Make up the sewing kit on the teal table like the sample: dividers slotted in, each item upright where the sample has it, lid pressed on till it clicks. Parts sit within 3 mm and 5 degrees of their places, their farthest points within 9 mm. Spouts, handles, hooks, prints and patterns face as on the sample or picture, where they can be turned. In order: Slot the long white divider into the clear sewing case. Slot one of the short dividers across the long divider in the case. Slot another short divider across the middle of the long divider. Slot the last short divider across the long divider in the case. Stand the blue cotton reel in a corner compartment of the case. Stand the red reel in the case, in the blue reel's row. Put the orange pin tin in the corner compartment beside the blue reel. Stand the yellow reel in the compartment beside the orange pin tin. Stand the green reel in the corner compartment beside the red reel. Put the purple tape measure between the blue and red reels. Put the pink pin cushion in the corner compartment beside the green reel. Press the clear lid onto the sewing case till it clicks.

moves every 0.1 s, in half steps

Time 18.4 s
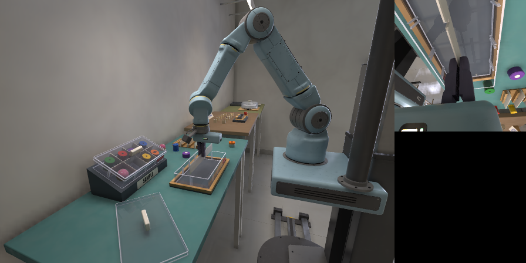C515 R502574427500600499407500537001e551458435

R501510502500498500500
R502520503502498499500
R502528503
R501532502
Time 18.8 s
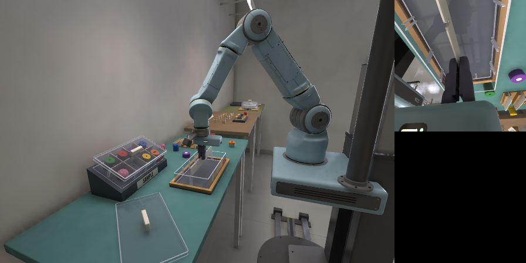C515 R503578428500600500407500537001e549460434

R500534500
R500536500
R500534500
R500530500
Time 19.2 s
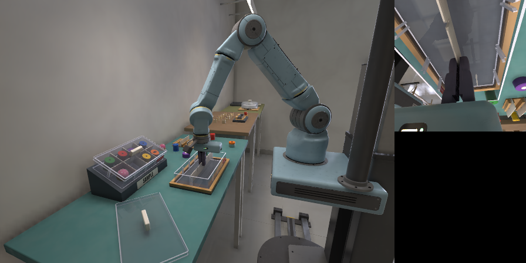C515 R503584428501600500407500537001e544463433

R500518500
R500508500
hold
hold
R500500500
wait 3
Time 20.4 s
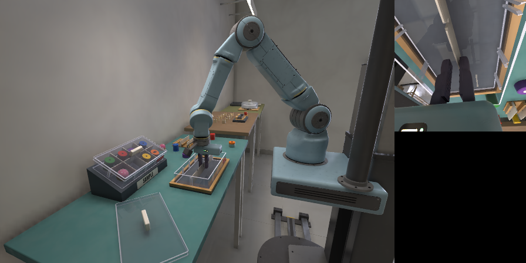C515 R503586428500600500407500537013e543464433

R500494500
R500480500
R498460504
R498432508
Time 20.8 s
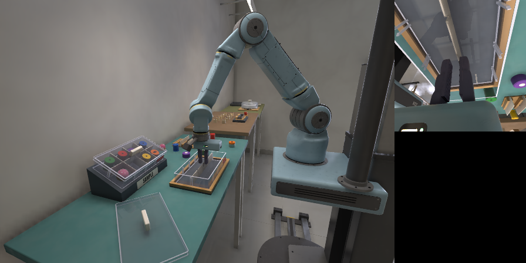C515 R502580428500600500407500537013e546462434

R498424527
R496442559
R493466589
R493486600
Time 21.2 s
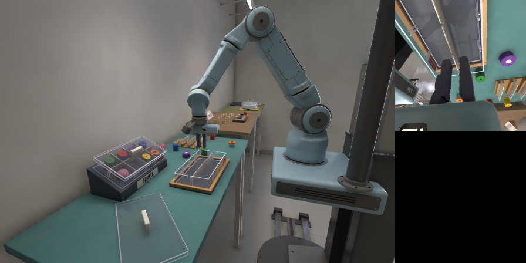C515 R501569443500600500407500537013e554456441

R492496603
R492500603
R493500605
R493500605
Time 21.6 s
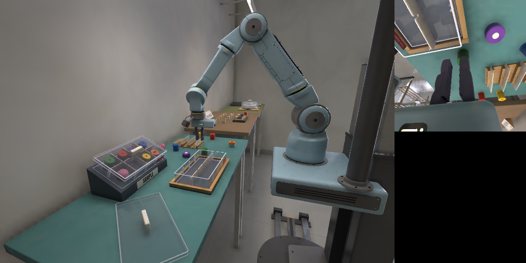C515 R499568465500600500407500537013e553457452

R492502603e495514561
R492502603
R492502603
R492502603
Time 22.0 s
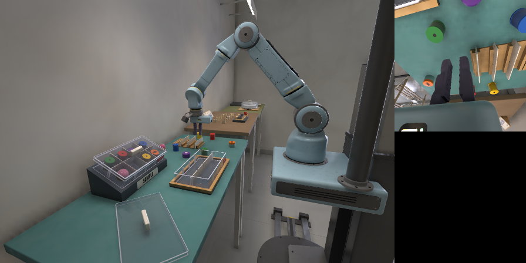C515 R497569488500600500407500537013e552460465

R494510597
R495528587
R494542567
R496544535
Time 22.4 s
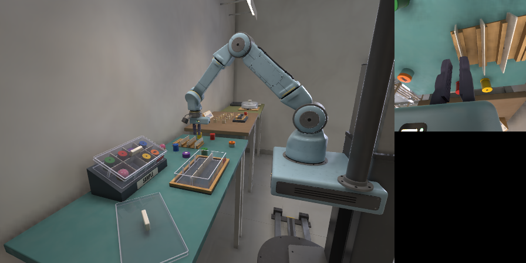C515 R496575505500600500407501537013e549468476

R499532510
hold
R500504500
hold
hold
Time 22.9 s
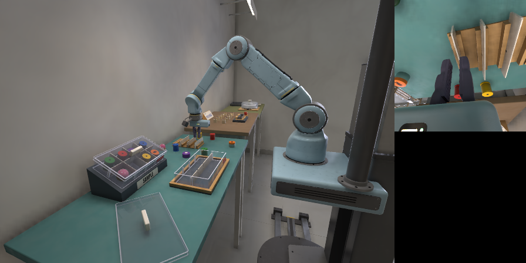C515 R496578505500600500407500537013e547470477

R504508507498500501500
R508518514
R508530514
R505538509
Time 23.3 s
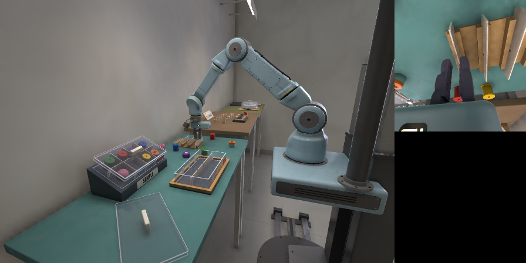C515 R497582507500600499407500537013e546472480

R505534504500502500500
R505520501500502500487
R503508498
hold
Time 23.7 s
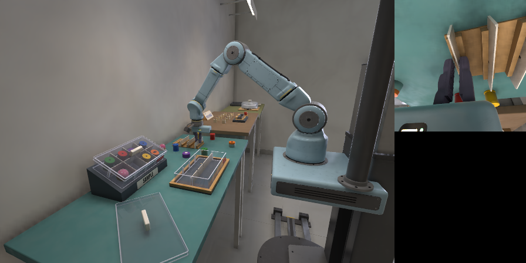C515 R498587508500600499407500537004e545475481

R500500500
hold
hold
R500498500
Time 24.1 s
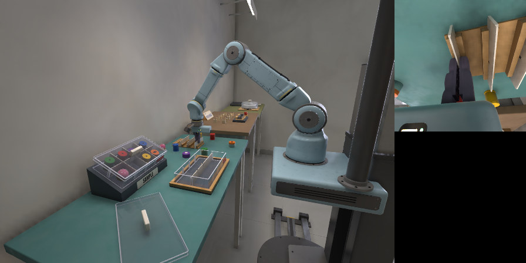C515 R498587508500600499407500537001e545475481

R500488500
R500472500500498500500
R503448493500490500500
R505430481500478500500
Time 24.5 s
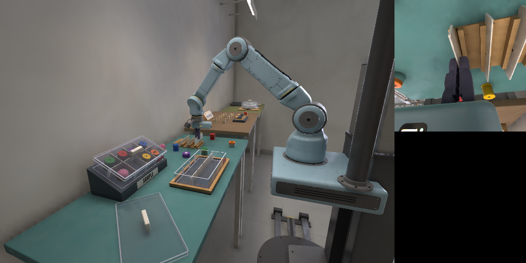C515 R498579507500600499405500532001e547471480

R510434452500458500500
R515456425500444500500e539456472
R518478410500438500500
R520492406500436500500
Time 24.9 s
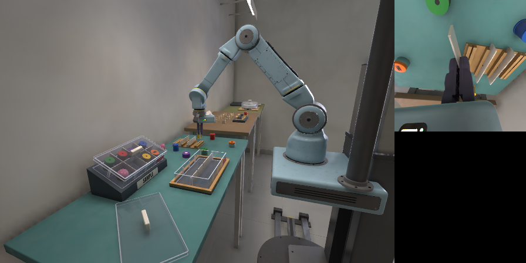C515 R502570490500600499400500491001e555461473

R521498403500434500500
R521500403500434500500
R519500404500436500500
R521502403500436500500
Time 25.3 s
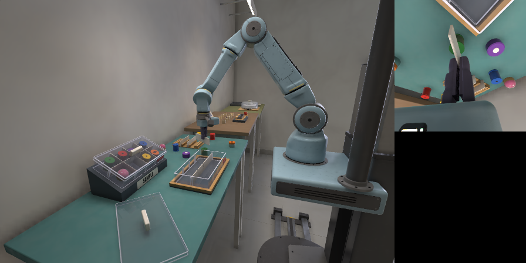C515 R507570469500600499417499444001e558457466

R521500403500436500500
R520500406500438500500
R518504407500440500500
R518510414500444500500
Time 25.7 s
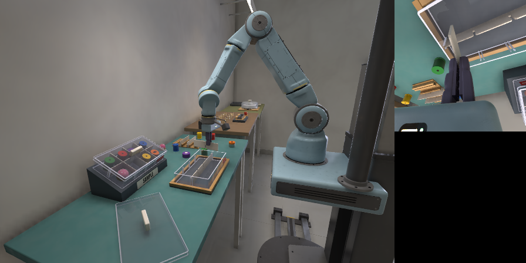C515 R511571449500600500451500413001e559454459

R512516439500462500500
R507518465499482498500
R504512484
hold
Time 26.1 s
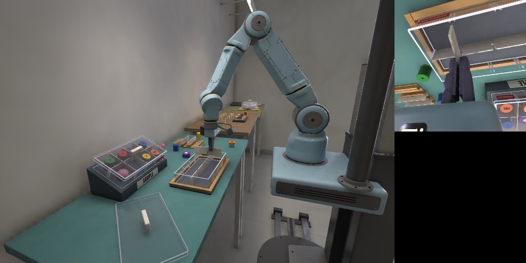C515 R513574442500600499463499407001e557455456

hold
hold
R500510500501500502500
R501522502503500501500
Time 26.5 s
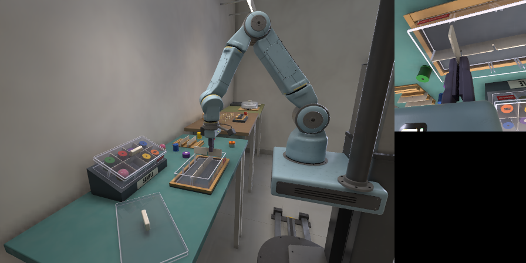C515 R513575442500600500463500407001e556455455

R501530502e477516500
R500532500e474518504
R500534500
R500536500
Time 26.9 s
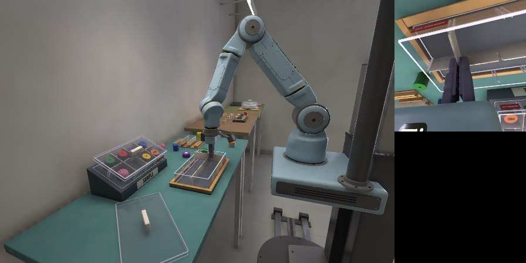C515 R513582442500600501463500407001e551459455

R500532500
R500528500
R500518500
hold
hold
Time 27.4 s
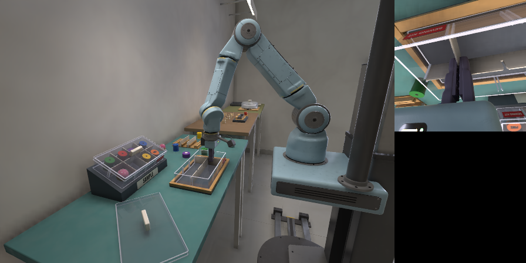C515 R513586442500600501463500407001e547462454

R500500500
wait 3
R500500500500500500510
R500500500500500500507
hold
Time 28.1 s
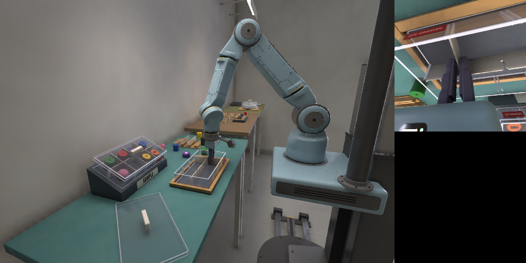C515 R513586442500600500463500407011e547462454

hold
R500494500
R499478498
R497456502500504500500
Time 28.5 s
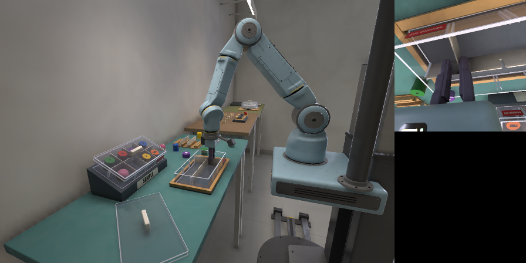C515 R513584442500600500463500407013e549460454

R494428513500514500500
R487422533500528500500
R475444567500546500500
R464472592500560500500
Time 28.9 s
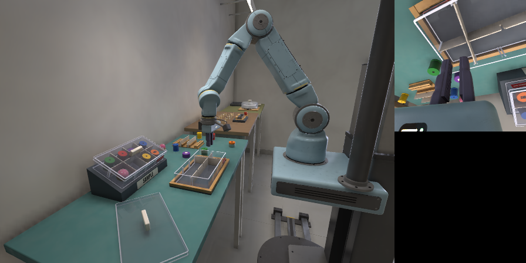C515 R510569449500600501444500417013e559454458

R459490602500564500500
R459498602500566500500
R458502605500566500500
R460502604500566500500
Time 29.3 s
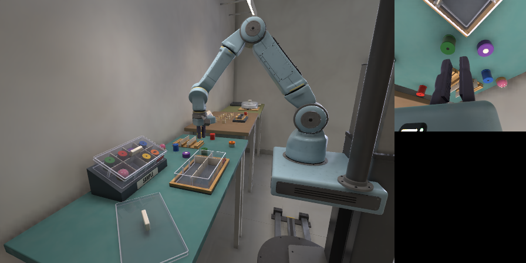C515 R501568472500600500412501453013e556458465

R460500604501566502500
R460500604501564502500e478532541
R460502604498566501500e475538543
R462510600498564501500e467542539
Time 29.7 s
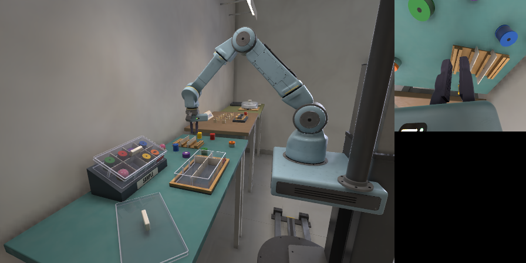C515 R492568494500600500400500502013e551465473

R463528590500562500500e461550535
R471542571500550500500e462552530
R484544540501528502500e474540518
R496532512
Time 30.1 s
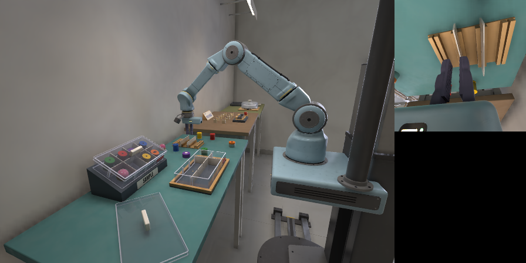C515 R485576509500600499407500537013e543475480

R500516500
hold
hold
R504510507
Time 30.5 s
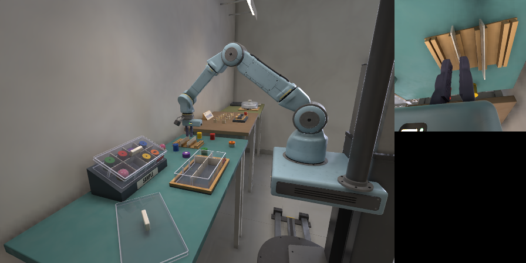C515 R485578509499600500407500537013e542476480

R508520514499500498500
R509532515
R506538510
R507534503
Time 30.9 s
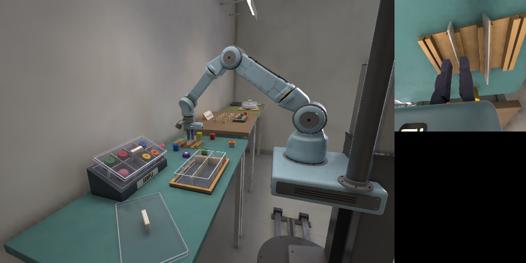C515 R487584512500600499407500537013e541480483

R506522499500500500487
R503508498
hold
hold
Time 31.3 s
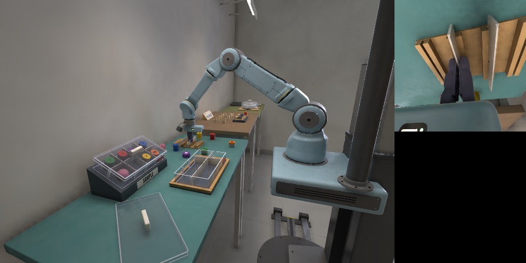C515 R488587512500600499407500537002e540481483

hold
hold
R500498500
R500488500
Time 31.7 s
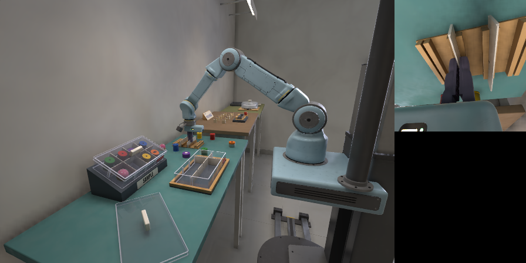C515 R488587512500600499407501537001e540481483

R499470498500498500500
R501444490500490500500
R506426475500480500500
R513436445500464500500
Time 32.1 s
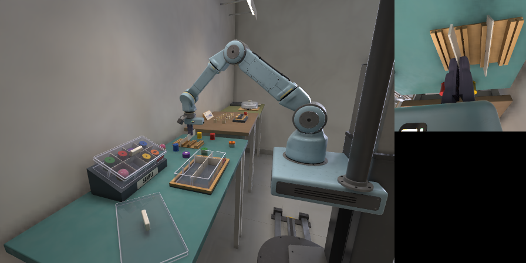C515 R489574508500600500404500526001e545474480

R519458416500452500500
R522480400500446500500
R523492395500444500500
R522500393500444500500e518472468
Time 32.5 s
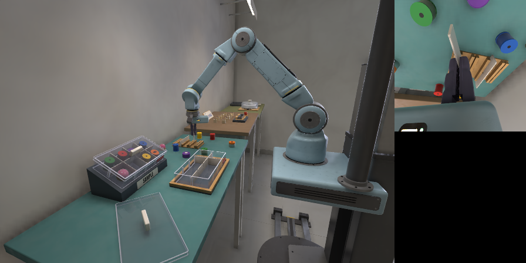C515 R494570487500600500401500486001e551464471

R522500393500444500500
R525500394500444500500
R523500395499446498500
R523500395499446498500
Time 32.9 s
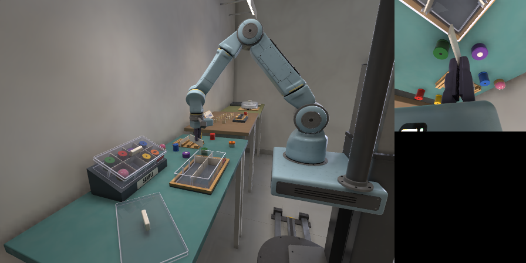C515 R499570463500600500415500447001e554459464

R523500395500446500500
R524500392500444500500
R523500395500446500500
R522504400500448500500
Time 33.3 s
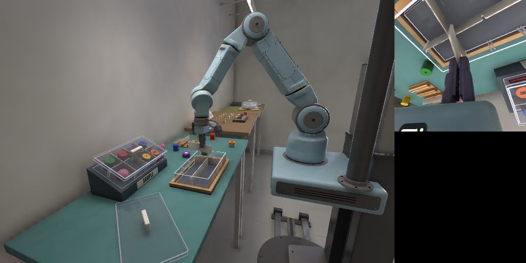C515 R504571441500600500444500417001e555456455

R520510406500450500500
R515516432499468498500
R508518460497486499500
R502512485498494501500
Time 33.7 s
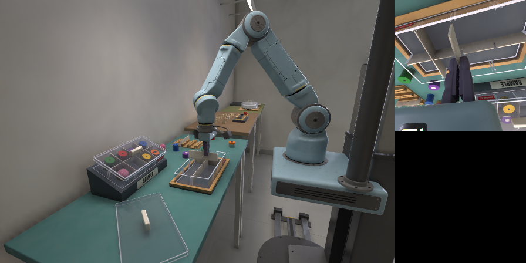C515 R507574428500600499463499407001e552457449

R501504495
hold
hold
R499510503
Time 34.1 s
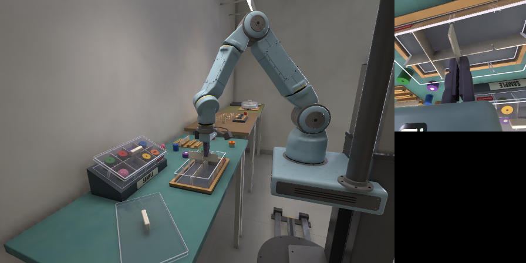C515 R507574427500600499463499407001e552457448

R500522504503500501500
R499530503
R500532500
R498532501
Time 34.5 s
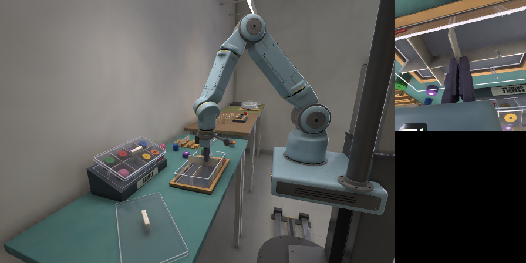C515 R507580428500600501463500407001e548460446

R498534501e474522504
R501532502e474520504
R501530502e478518499
R500518500e486512497
